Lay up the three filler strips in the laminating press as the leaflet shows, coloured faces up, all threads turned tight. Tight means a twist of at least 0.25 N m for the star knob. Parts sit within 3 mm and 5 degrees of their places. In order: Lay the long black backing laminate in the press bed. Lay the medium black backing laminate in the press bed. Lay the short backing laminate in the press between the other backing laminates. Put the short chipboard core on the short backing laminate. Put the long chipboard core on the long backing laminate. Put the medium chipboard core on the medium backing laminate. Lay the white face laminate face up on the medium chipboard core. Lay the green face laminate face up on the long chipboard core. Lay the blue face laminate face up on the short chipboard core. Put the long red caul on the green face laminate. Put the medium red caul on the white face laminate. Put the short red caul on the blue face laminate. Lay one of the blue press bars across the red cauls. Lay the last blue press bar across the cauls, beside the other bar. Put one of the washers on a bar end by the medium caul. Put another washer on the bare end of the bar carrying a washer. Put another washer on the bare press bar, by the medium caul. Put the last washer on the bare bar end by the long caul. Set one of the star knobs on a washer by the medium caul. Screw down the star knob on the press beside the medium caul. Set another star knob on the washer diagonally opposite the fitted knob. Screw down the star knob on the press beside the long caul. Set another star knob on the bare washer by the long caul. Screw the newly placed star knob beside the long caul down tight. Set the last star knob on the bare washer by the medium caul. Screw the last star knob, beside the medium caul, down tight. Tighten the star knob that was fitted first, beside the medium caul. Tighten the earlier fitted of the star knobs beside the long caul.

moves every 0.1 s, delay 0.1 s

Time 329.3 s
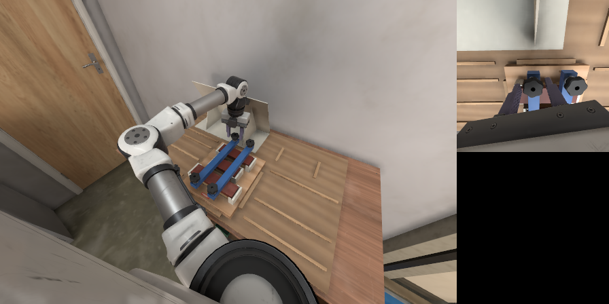C546 R505616386500600501598500482048e449564316

R500500500499451500500
R500500500499451499500
R500500500500451500500
R500500500500451500500
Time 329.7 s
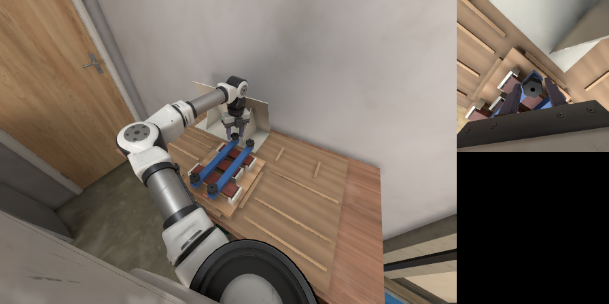C546 R505616386500600500584500554048e449562315

R501500500500451500500
R500500500500450500500
R500500500500450499500
R500500500500451499500
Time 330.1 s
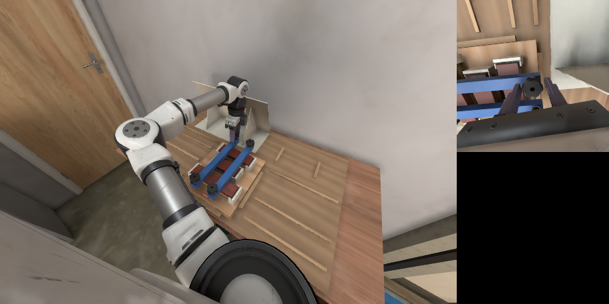C546 R505616386500600500525500597048e450559315

R500500500500451500500e500497499
R500500500500451500500
R500500500500454500500
R500500500500471500500
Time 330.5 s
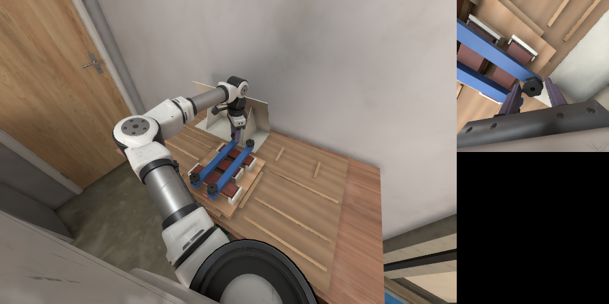C546 R505616386500600500455500589048e450557315

hold
R500500500500499500500
R499500500500500500480
hold
